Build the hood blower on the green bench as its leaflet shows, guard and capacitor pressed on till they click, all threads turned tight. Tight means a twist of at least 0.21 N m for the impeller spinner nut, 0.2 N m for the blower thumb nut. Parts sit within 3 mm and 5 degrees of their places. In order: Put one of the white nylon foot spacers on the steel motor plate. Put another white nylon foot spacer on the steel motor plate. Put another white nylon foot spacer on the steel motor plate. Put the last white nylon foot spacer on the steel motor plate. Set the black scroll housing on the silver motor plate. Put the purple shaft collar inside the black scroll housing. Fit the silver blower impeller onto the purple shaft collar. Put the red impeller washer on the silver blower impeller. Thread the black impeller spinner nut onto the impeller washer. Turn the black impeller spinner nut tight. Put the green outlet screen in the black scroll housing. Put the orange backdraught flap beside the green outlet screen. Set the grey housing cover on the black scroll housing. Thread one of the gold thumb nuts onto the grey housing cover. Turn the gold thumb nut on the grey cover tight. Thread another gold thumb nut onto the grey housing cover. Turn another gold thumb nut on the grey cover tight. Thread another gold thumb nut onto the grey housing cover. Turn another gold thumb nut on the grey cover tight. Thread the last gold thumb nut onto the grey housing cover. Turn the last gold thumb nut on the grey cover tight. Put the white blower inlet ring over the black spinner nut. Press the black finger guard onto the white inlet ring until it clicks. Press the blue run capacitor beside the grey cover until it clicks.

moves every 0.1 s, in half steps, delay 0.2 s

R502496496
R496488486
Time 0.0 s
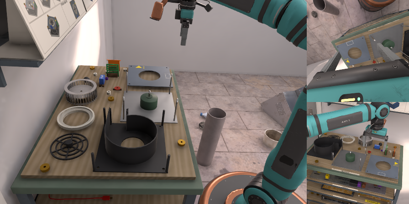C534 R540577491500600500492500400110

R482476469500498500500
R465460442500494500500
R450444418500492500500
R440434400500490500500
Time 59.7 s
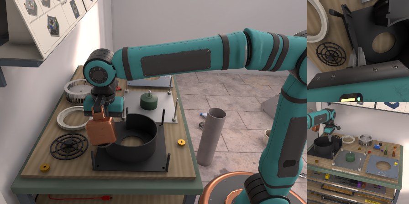C534 R473622388499600500600501503003

R521380525
R520404556
R521426584502500499500
R522450612
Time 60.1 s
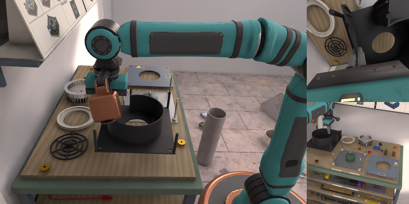C534 R476602389499600500600501503003

R523468628
R522480638
R520490642
R520496642
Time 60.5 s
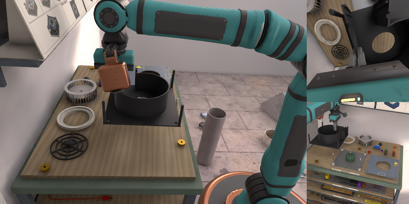C534 R480592406499600500600501504003

R520504637
R519512621
R516520599
R511522572
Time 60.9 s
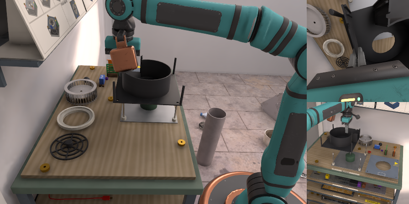C534 R483591431499600500600501504003

R506520546
R504512524
hold
hold
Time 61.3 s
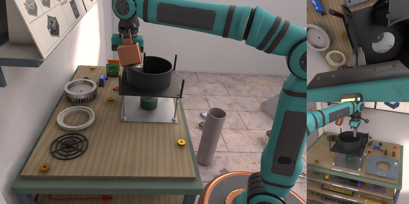C534 R485595446499600500600501504003

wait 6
R502496496
hold
R502496496499498498500
hold
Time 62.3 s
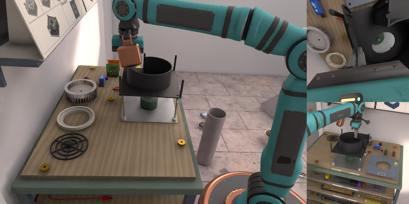C534 R485596447499600500600501503003

hold
R503496498
hold
R505500497501502497500
R505504497
R504508495
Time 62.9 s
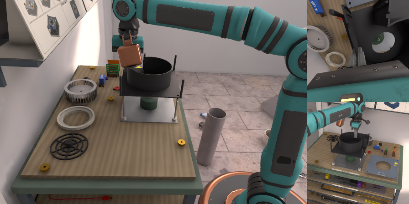C534 R485596447499600500600501504003

R502508496
R502508499
R502508499
R502508499
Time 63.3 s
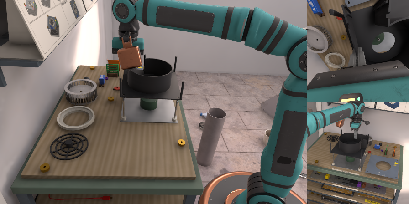C534 R485598446500600500600500503003

R502508499
R503506498500500500500
hold
R503496498
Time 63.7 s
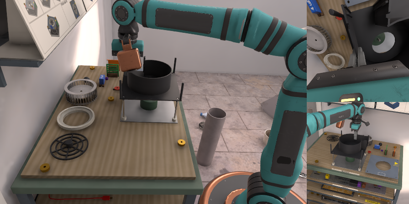C534 R485600447500600500600500504003

hold
hold
R502518499
R503542498
R502566499
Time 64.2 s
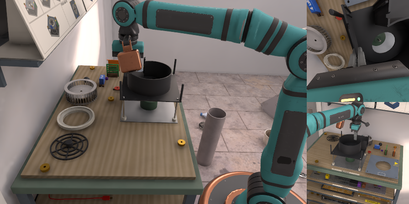C534 R485600447500600500600500504003

R502574499
R503570498
R503562498
R503548498
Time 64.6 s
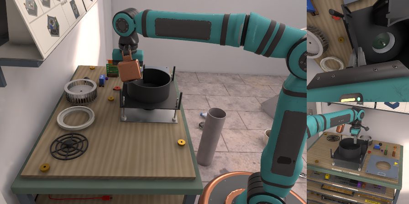C534 R485610447500600500600500504003

R503530498
R502514499
hold
hold
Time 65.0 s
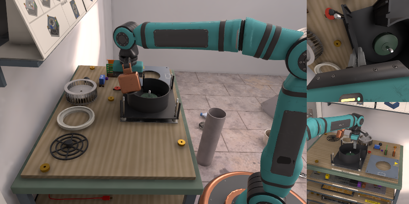C534 R485621447500600500600500504003

hold
R503498498500500500516
hold
hold
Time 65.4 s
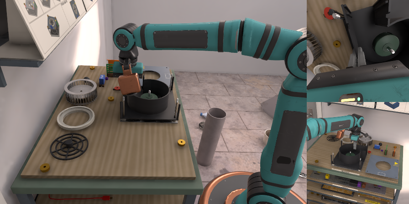C534 R485621447500600500600500504003

hold
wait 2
R502472499
R502446499
R502428499
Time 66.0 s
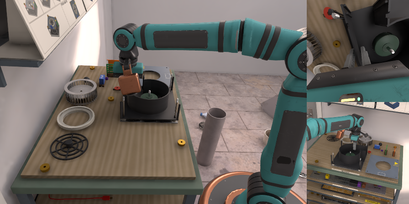C534 R485621447500600500600500504019

R499428503499502503515
R487434520499506510500
R472440545499510517500
R449450576498516527500
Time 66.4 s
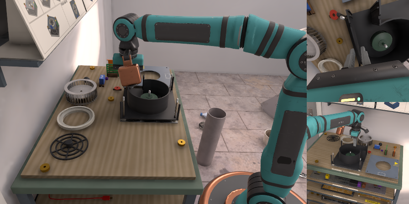C534 R485611447500600500600500504025

R429464601496524534500
R420484619494530535500
R418502624492534532500
R421524625492534524500
